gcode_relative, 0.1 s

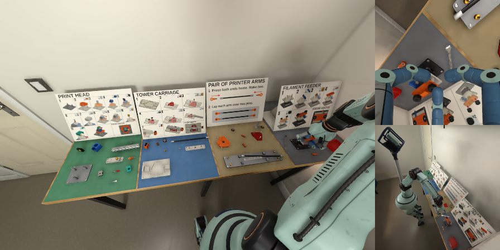R 323 -483 125, 13 -12 -98, 96 26 9, 25, tips 0 -20 133, 18 10 133, -18 11 133. Base. Head -8 50. Camera 47 199 696, 64 -9 -77, -14 -99 0

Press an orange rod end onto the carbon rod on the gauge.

G91 G1 X-6.3 Y-24.1 Z-11.4 A1.4 B1.1 C0.5 S25.1
